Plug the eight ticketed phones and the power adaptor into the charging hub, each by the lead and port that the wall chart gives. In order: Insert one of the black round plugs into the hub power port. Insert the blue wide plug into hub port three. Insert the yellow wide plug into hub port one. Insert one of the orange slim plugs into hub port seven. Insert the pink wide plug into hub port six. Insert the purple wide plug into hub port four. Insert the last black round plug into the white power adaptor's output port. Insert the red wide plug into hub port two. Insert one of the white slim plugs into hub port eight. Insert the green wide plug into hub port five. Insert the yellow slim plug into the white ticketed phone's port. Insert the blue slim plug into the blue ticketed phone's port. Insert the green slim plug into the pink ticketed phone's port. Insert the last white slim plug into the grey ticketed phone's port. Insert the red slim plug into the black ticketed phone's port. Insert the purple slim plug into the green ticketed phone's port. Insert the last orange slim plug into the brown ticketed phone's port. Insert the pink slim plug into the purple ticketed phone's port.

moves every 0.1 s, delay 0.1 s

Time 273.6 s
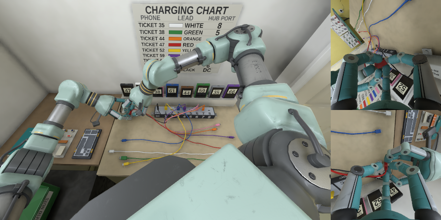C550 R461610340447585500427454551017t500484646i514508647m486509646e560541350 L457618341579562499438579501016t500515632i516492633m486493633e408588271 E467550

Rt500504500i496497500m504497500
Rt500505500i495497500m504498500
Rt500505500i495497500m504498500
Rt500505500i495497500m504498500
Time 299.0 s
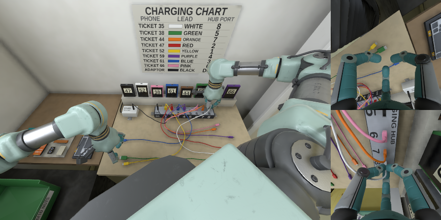C550 R561630365511599500553494585000t500491645i507504646m493504645e608549325 L447627300500600500400500504025t500520632i518490632m482489632e388575262 E467550

R499490498t500487501i513507501m488507501 L499516498
R499481497i508504501m492504501 L499516498500499500500
R499463493501497502500t500498500i503502500m497501500 L499516497
R498449489503492504500 L499516498500499500500
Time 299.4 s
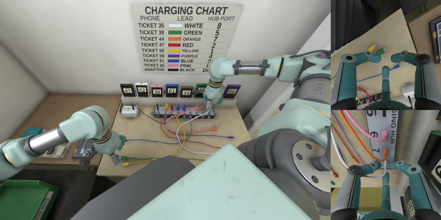C550 R561626364511599500552494585027t500478646i518510646m482511646e610548323 L447632299500600500400500502026t500521633i518490633m482489632e389580260 E467550

R485444484505483507500t500501500i499500500 L499516498
R470451481507477508500t500501500 L499516499500499500500
R453465480508473510500 L499515499
R443478481508471510500 L498514500
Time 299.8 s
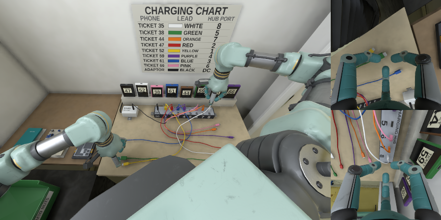C550 R554609360502600508535492593026t500479646i518511646m482510646e613548319 L447639299500600500400500501026t500521633i518490633m482489632e390585258 E467550

R437486482508471511500 L498514499
R436490482508471511500e481488520 L497515499e504517492
R436490482508471512500 L498514499
R437490481509471512500 L499511498
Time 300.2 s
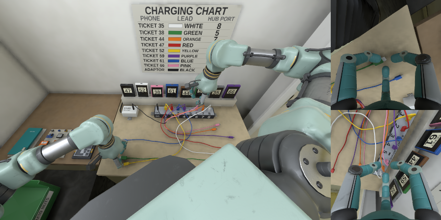C550 R532604354485598515502485599025t500479646i518510646m482510646e608544325 L446644300500600500400500501026t500521633i518490633m482489632e391590256 E467550

R437491481509471512500 L503505498
R436493482508471512500 L506502498
R436495483508471511500 L509499499
R435497483508471511500 L510499499
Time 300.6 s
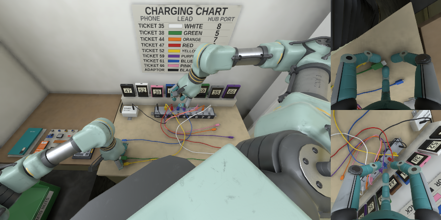C550 R509601348466593516470473592025t500479646i518510646m482510646e598541334 L447647300500600500400500501026t500521633i518490632m482489632e393591256 E467550

R435499482508472512500e461497525
R435499483508472512500e459502525
R436499483509472512500e458504523 L500499498
R437498484509473511500 L499499498
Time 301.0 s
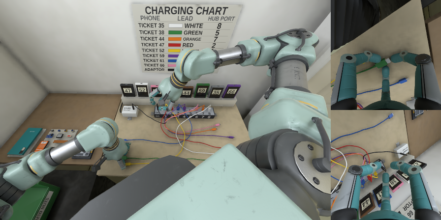C550 R487601342450586510446460574025t500479646i518510646m482510646e583541343 L449647299500600500400500501025t500521633i518490632m482489632e394591257 E467550

R446499486507477510500
R459499489505482508500
R476499493503489505500 L500499499
Lm500501501
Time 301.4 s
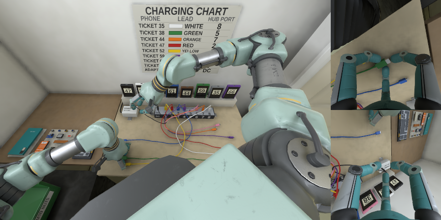C550 R469601337439579502434448554025t500479646i518510646m482510646e573544347 L449647299500600500400500501025t500520632i518490632m482489632e394591257 E467550

hold
hold
hold
hold
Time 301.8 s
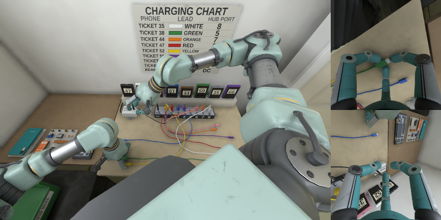C550 R467601337438578501433447552025t500479646i518510646m482510646e572544348 L449647300500600500400500501025t500521633i518490632m483490633e394591257 E467550

Lm499500500
hold
hold
R500499498 Lm499499501
Lt500501500
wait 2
Lt500495500i496502500m504502500
hold
Li496502500
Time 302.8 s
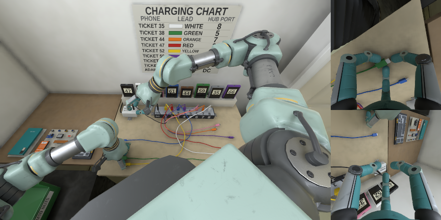C550 R467601337438578501433447552025t500479646i518510646m482510646e572544348 L449647300500600500400500501022t500519632i516490632m484491632e394591257 E467550

Lt500496500i496502500m504502500
Lt500500499i498501499m502501499
Lt500498498i496503497m504502497
hold
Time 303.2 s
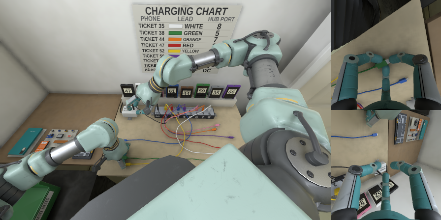C550 R467601337438578501433447552025t500479646i518510646m482510646e572544348 L449647300500600500400500501018t500516632i515492633m485492633e394591257 E467550

Li496502497
hold
hold
R499499498t500496500i503502500m497502500 L500496498
R498498498 L500492499
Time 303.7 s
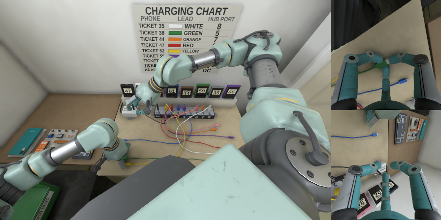C550 R467601337438578501433447552025t500479646i518510646m482510646e572544348 L449647299500600500400500501017t500516632i515492632m485492632e394591257 E467550

R496498498 L500485502500500498500t500499500m505502498
R496498498 L501479508500500495500
R495498498 L502474519500500487500i495500498
R495498498 L503472529500500481500
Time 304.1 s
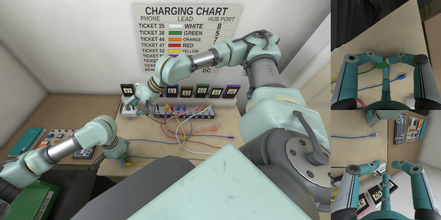C550 R466601337438578501433447552032t500475646i520512646m479512646e571544348 L450642301503600500400503501017t500516632i515493632m485492632e393588258 E467550

R495498498 L503473536500500476500
R495498498 L504475539500500474500m505501497e507510501
R496497498501500500500 L504477540500500473500
R496497498 L505478540500500473500
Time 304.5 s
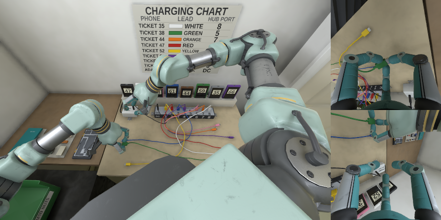C550 R464601337438579501433447552032t500475646i521512646m479512646e569544348 L452633314531595499405531501017t500516632i515492632m485492632e394590259 E467550

R496497498 L505479539501499474500
R495498498 L505478539501499474500
R495498498 L505479539501499474500i495501497
R495498498 L505479538500500474500
